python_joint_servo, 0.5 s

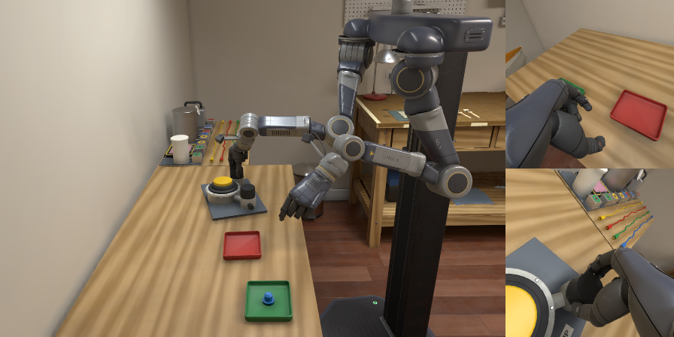R joints -53 43 72 74 -74 -74 66, 519 -228 75, 0 0 -100, 25 -97 0, 42, tips 21 18 125, 23 75 125, 5 74 125, -10 40 61, -21 40 55. L joints -38 -20 40 124 0 -64 60, 419 253 144, 33 -33 -88, -70 -71 0, 29, tips 15 -16 125, 15 -77 125, 6 -43 75, -10 -40 66, -21 -39 59. Torso joints 728. Base. Camera 629 1219 692, -11 -92 -39, -99 13 -3
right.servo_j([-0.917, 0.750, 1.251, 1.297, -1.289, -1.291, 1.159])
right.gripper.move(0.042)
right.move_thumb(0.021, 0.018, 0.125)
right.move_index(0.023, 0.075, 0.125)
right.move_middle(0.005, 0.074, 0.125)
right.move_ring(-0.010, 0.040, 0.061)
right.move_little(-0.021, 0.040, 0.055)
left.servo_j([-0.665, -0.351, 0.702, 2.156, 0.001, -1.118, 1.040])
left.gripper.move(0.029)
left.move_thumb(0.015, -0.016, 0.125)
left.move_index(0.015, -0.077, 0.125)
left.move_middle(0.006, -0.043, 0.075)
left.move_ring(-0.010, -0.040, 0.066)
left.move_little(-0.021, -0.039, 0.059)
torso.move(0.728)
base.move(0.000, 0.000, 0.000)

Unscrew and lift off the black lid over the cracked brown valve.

right.servo_j([-0.953, 0.430, 1.248, 1.617, -0.397, -1.101, -0.024])
right.gripper.move(0.027)
right.move_thumb(0.017, 0.059, 0.110)
right.move_index(0.021, 0.050, 0.118)
right.move_middle(0.005, 0.053, 0.117)
right.move_ring(-0.010, 0.041, 0.057)
right.move_little(-0.021, 0.040, 0.053)
left.move_thumb(0.015, -0.017, 0.125)
left.move_index(0.015, -0.076, 0.125)
left.move_ring(-0.011, -0.040, 0.066)
